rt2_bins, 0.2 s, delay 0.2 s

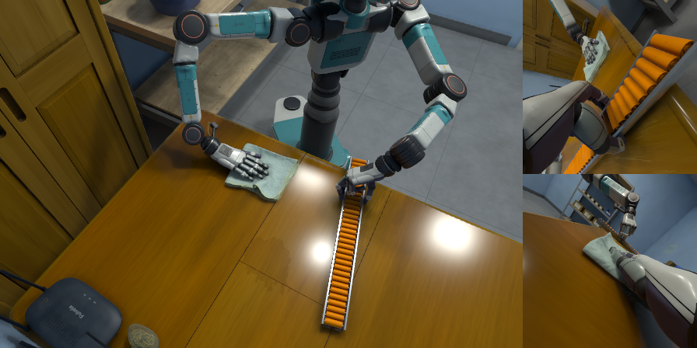R 378 -456 715, 24 28 -93, 59 72 37, 26, tips 56 104 75, 27 140 92, 4 150 97, -17 141 93, -40 120 81. L 603 -166 779, 34 -21 -91, 52 86 -1, 56, tips 15 -10 123, 24 -81 123, 7 -81 123, -8 -29 63, -17 -31 56. Camera 1126 -614 1791, -55 16 -82, 27 96 0

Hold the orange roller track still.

0 128 128 128 128 128 128 222 128 128 128 128 128 128 128 128 128 128 128 128 128 128 128 128 128 128 128 128 128 142 128 128 128 128 128 128 128 128 128 128 128 128 128 128 128
